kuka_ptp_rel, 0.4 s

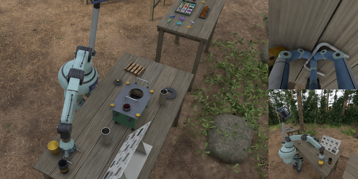R joints 67 65 51 10 56 -67, 225 -651 0, 0 -9 -100, 100 -7 0, 6, tips 0 -15 133, 9 5 132, -7 5 133. Torso joints 167. Base. Camera 955 -1329 1575, -27 65 -71, 90 42 5

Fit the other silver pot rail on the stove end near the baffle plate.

PTP_REL {A1 0.06, A2 -0.73, A3 0.43, A4 -0.03, A5 0.28, A6 0.01}
GRIP(0.0)
SET_thumb({thumb_x 0.0, thumb_y 2.6, thumb_z -0.7})
SET_index({index_x -2.4, index_y -1.7, index_z -1.6})
SET_middle({middle_x 2.4, middle_y -1.7, middle_z -1.9})
